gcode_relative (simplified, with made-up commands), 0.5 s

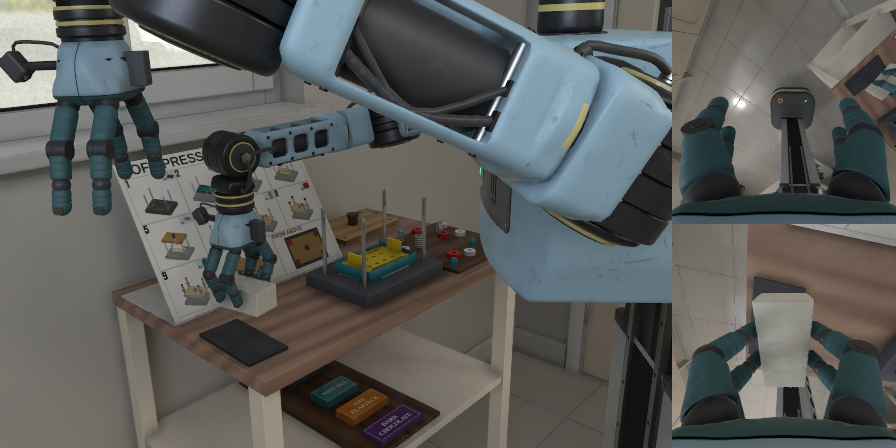R 473 -248 84, 0 0 -100, -48 -88 0, 45, tips 19 -30 131, 19 31 131, -19 31 131, -19 -30 131. L 496 87 346, 0 0 -100, 0 -100 0, 112, tips 19 66 131, 19 -66 131, -19 -66 131, -19 66 131. Base. Camera 214 658 489, 11 -95 -31, -99 -10 -3

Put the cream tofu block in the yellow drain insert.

T1 G91 G1 X-46.1 Y-55.1 Z55.0 A0.1 B0.1 C20.0 S29.5
T1 M100 (index) 0.0 1.4 0.7
T1 M100 (middle) 0.0 1.1 0.3
T2 G91 G1 X-0.2 Y-0.4 Z0.1
